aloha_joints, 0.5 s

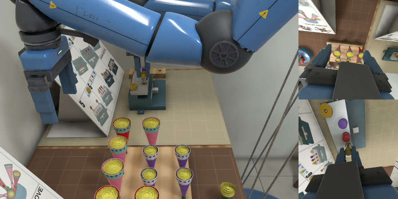R joints -2 9 90 0 -98 88, 490 -200 901, 0 0 -100, -100 -8 0, 20. L joints -3 29 84 0 -113 3, 595 187 1039, 0 0 -100, 0 -100 0, 94. Torso joints 805. Base. Camera 343 629 1343, 13 -83 -55, -99 -12 -5
[-0.056, 0.512, 1.466, 0.000, -1.977, 0.056, 1.00, -0.040, 0.149, 1.564, -0.002, -1.712, 1.532, 0.21, 0.805, 0.000, 0.000, 0.000]

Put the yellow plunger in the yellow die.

[-0.056, 0.512, 1.465, 0.000, -1.977, 0.056, 1.00, -0.040, 0.151, 1.515, -0.002, -1.664, 1.532, 0.00, 0.805, 0.000, 0.000, 0.000]
